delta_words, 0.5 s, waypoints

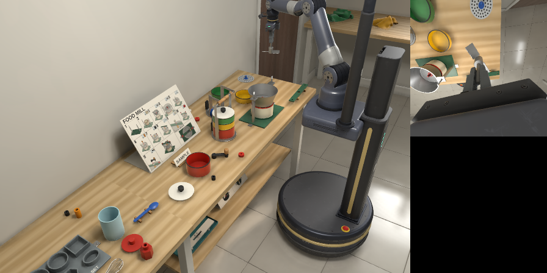R 363 851 2162, 0 100 1, 43 -1 90, 9. Base. Camera 1182, -3 59 81, 100 5 0

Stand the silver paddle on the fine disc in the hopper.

R left 51 up 1 near 192 ccw 36 close 9 B500500500
